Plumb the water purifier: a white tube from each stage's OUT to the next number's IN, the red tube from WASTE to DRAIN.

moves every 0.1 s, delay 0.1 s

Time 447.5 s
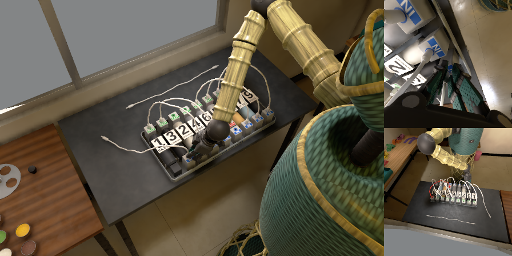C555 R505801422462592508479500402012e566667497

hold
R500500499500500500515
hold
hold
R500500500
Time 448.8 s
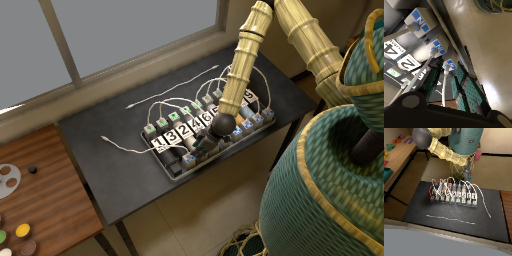C555 R510788421464593510474500403030e571659497

R480459502496524490500
R469462504494528489500
R462468506492531488500
R460478507490532489500
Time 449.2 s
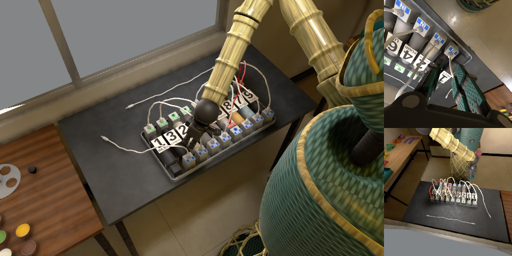C555 R500771423483598513441500419030e568641490

R460488508489532490500e488505496
R460496509488531491500e489518502
R460501510488531493500e491524505
R461503511487531495500e494526506
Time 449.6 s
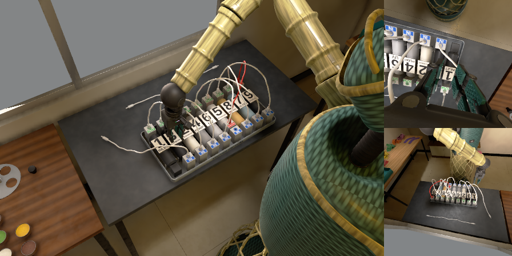C555 R483767427501600499410500456030e562641487

R462503512486531497500e498527508
R462503513486532499500e501527509
R462504513486532501503e503526509
R463505514486531502500e505525509
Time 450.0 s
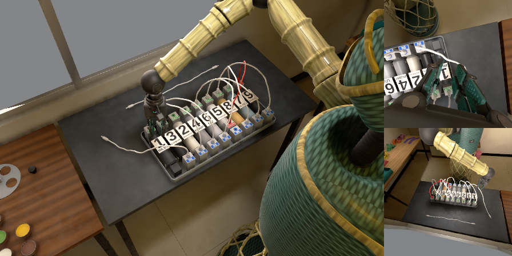C555 R466768432500598478400501503030e560652490

R463504514486531504500e507522509
R465504514487532506500e508522509
R465504515487532507500
R466504515488531509500
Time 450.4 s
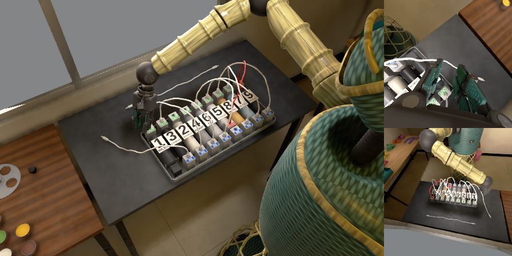C555 R450770439480591463412501548033e562663494

R467505514489531510503e504506503
R467504514491532512500e498495498
R470504512493530512500e484475487
R476503508495524511500e473461477
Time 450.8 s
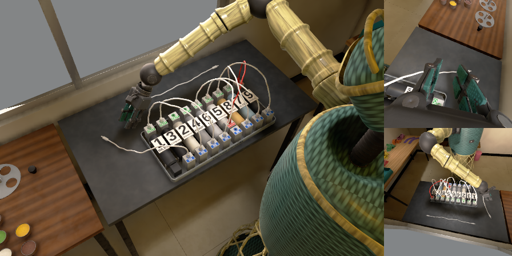C555 R435772446451580466444500583036e563665495

R480503505496519509500e461451464
R483503504497518508503e451446450
R482502506498519508500e446450441
R483503506499519508500e449464442
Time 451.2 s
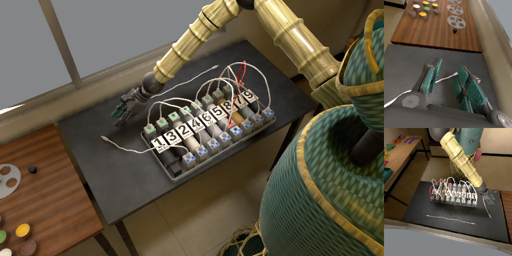C555 R426774449432571479472501596039e548648481

R482503507500519509500e457478449
R481508508500521510500e461496457
R478515508500523511500e462513464
R476523507502525511503e465529473
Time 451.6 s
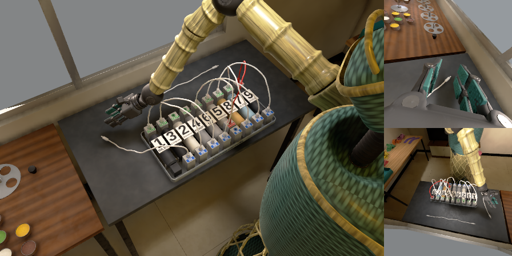C555 R417776453420560501502501600039e529640462

R475535506503527511500e468550483
R477545506504527511504e472566489
R481551506504524510500e472572484
R484549504504519508500e475565478
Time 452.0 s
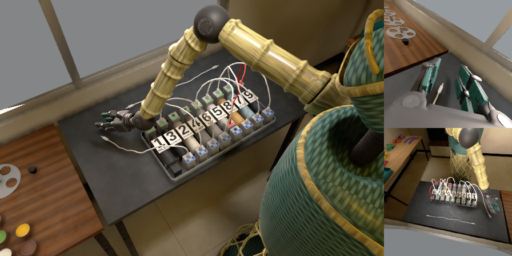C555 R406791457418546535539500592044e516659454

R489541500504513506500e482554480
R494531499503508504500e489541486
R498520499501504502500e494523491
R500511500e497512495
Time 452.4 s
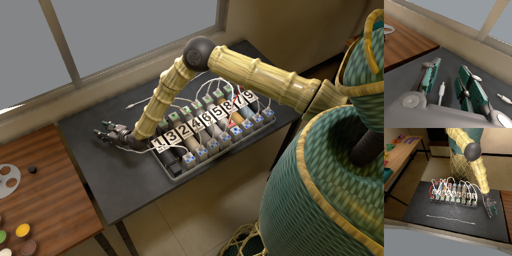C555 R401807458422538550554500584044e508683447

R501506498e499505500
Re500501500
hold
hold
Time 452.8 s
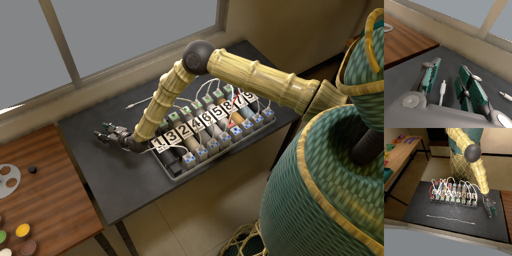C555 R402810458423538551555500584043e507686446

hold
R502507500500500500490
R504515500500499499483
R505521499
R504522500
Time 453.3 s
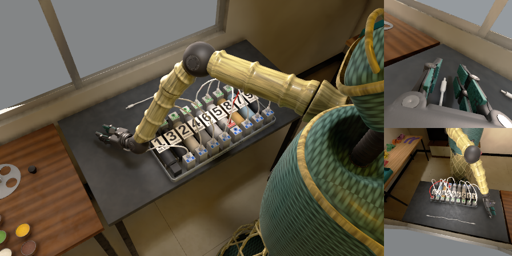C555 R402813458423539550554500584028e507688446

R502517500
R501510500
hold
hold
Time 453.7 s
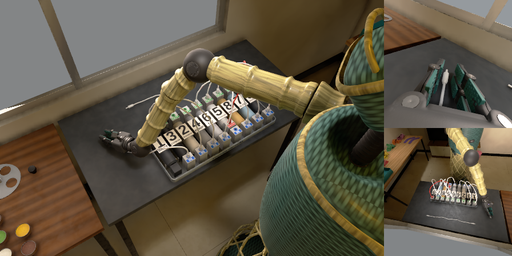C555 R403820458422539550554500584027e508695446

R500500500
hold
hold
hold
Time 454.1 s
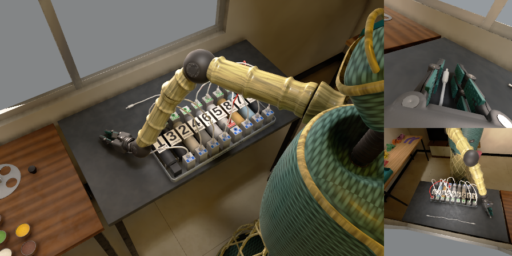C555 R403820458422539550554500584027e508695446

R499500499501500501500
R499502500
R500504500500501500500
R500503500
R500503499500500500500
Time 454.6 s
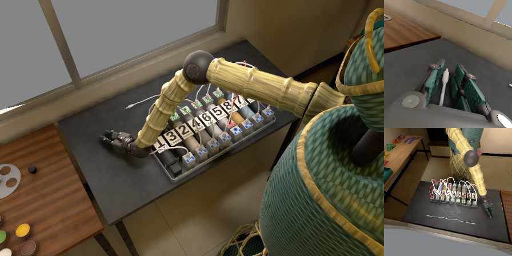C555 R403821458422538551555500584027e508697445

hold
hold
R500503499500500499490
R500503499500500499490
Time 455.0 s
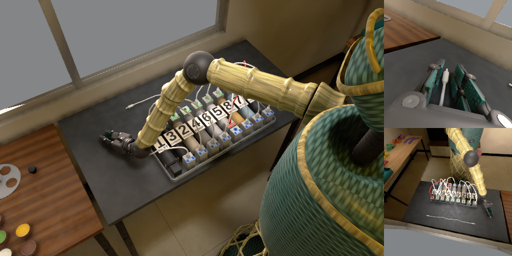C555 R403821458422537551555500584026e508697445

R500503500499500500474
hold
R501503501500500499500
hold
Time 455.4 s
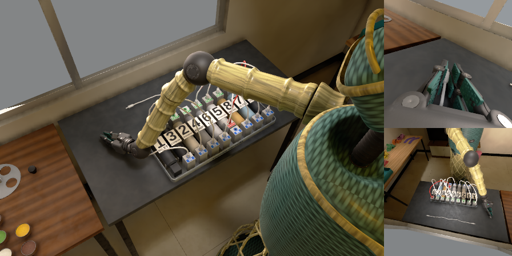C555 R403821458422537551555500584012e508697445

hold
hold
hold
hold
Re503504505
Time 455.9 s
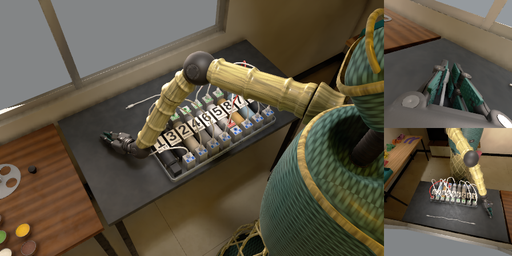C555 R403821458422537551555500584012e508697445

Re510510515
Re516515522
Re519519524
Re521520524
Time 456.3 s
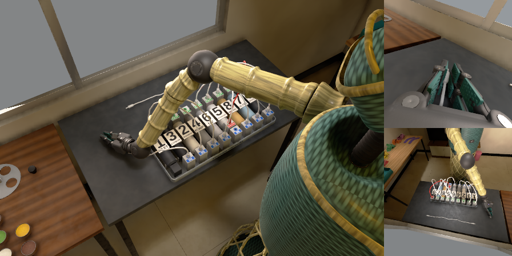C555 R403821458422537551554500584012e511701450

Re520523522
R501503501e522522521
Re522524519
R501503502e522525517
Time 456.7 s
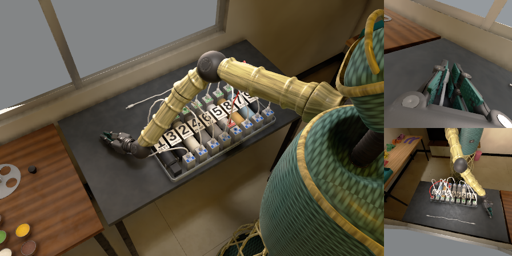C555 R403821457422537550554500584012e520710460

Re522526515
Re520526512
Re520526510
R501500502
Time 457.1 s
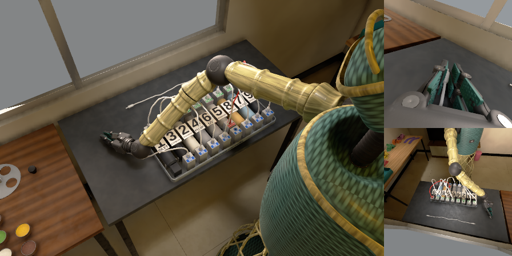C555 R403821457422537550554500584012e529720466

R502495502
R502486501499500498500
R502475501498500497500e501475511
R506465505496499494500e506461519
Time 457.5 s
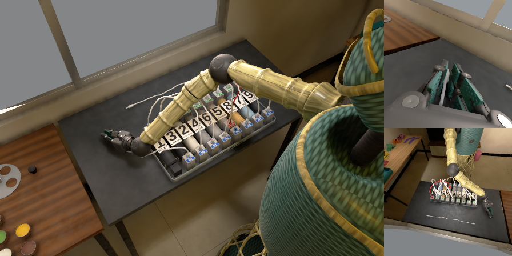C555 R404817458423539550554500584012e533721469

R512458509494498489500e511448525
R517454512491497484500e515436527
R520452513489497481500e514427522
R521454513489497480500e517435519
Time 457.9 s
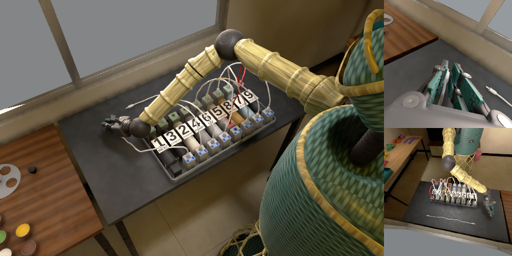C555 R410799462430557543552499586012e537701479

R519458513489497480500
R519462512489497481500e515450509
R519465513490497481500e516461508
R521469512491497481500e519476510
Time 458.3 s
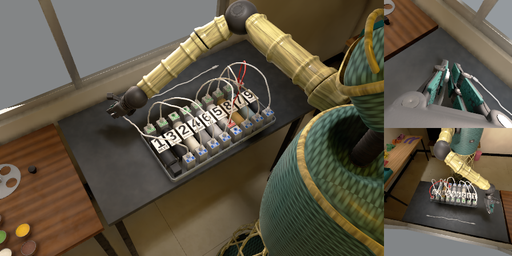C555 R418782467447580529548499588012e544675485

R524470514491497481500e523492514
R532474518489496477500e520498513
R539477522487495473500e514493508
R544481522487494471500e508489503
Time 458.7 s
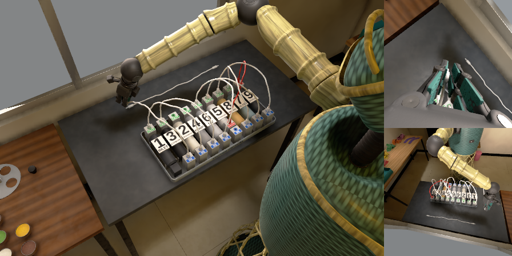C555 R431770474474596513543499590012e553669490

R547487520488494471500
R549497520490495474500
R550508521492495477500
R548520520493496480500
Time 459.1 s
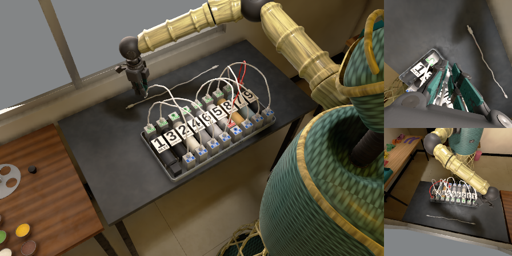C555 R451766483511599496535500594012e556667492

R545528516495497484500
R537533509497497488500
R530535502498498492500
R521534495499499495500
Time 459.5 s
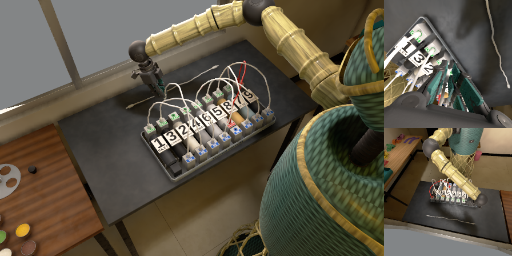C555 R469778488531594490530500595012e559673494

R515532489
R510526487
R508519488
R506511491
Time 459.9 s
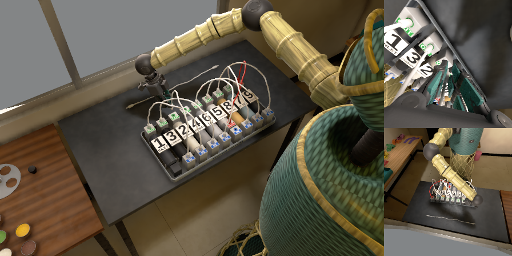C555 R475791484535593490530500595012e560679495

R503505494
R501502497
hold
R500499499
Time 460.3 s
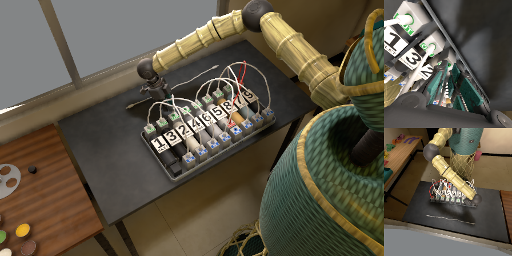C555 R476793482534593490530500595012e560680495

hold
hold
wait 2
R500500500
R500502499
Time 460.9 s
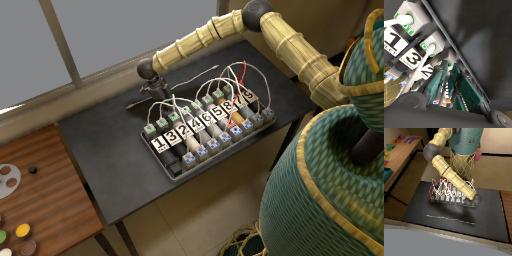C555 R476793482534593489530500595012e560680495

R499504499
R499506499
R499506499
R500506499
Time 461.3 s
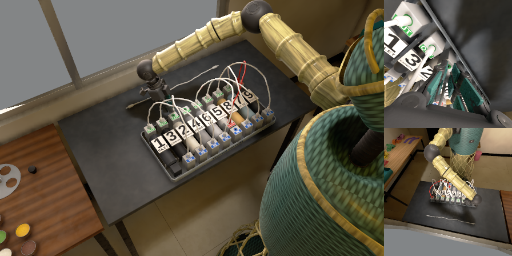C555 R476795482534593489530500595012e560681495

R500505499
R500505499
R500505500
R500505500
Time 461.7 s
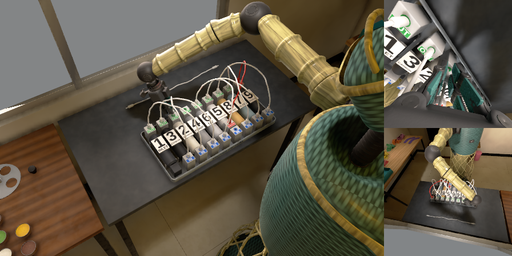C555 R476798481534593489530500595012e559683494

R500506499
R500507499500500501500
R500508500
R500509500500500502500
